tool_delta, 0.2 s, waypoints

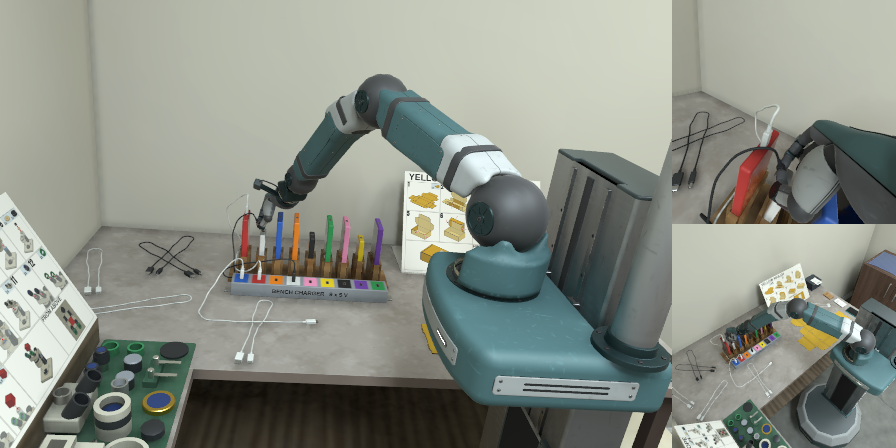R -150 568 1379, -40 92 1, -10 -5 99, 0, tips 18 36 107, 19 55 109, 6 45 63. Base. Camera 707, 4 37 93, 100 -10 0

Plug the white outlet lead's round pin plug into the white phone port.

R496500501500500500501t504527480i506476480m500500500 B500500500
